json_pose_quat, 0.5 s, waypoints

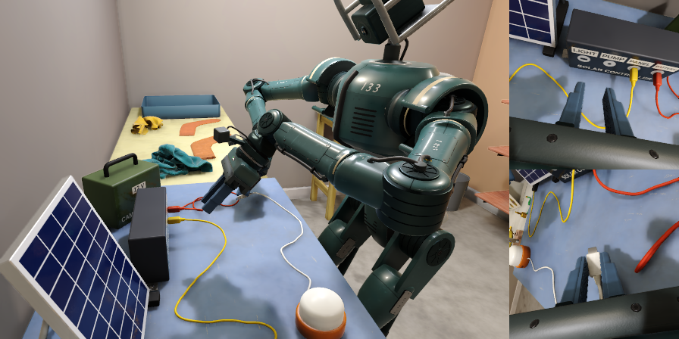R 386 -72 65, 50 64 -58, 35 -77 -54, 17. L 518 113 145, 66 -9 -75, -13 -99 0, 25. Base. Camera 639 756 490, -30 -87 -38, -95 32 2
{"right": {"position": [0.386, -0.072, 0.065], "rotation": [0.332, -0.886, -0.082, -0.313], "gripper": 0.017}, "left": {"position": [0.518, 0.113, 0.145], "rotation": [0.022, 0.933, -0.064, 0.354], "gripper": 0.025}, "base": [0.000, 0.000, 0.000]}

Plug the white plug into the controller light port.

{"right": {"position": [0.386, -0.072, 0.066], "rotation": [0.330, -0.886, -0.078, -0.315], "gripper": 0.000}, "left": {"position": [0.476, 0.219, 0.189], "rotation": [0.035, 0.928, -0.098, 0.359], "gripper": 0.024}}
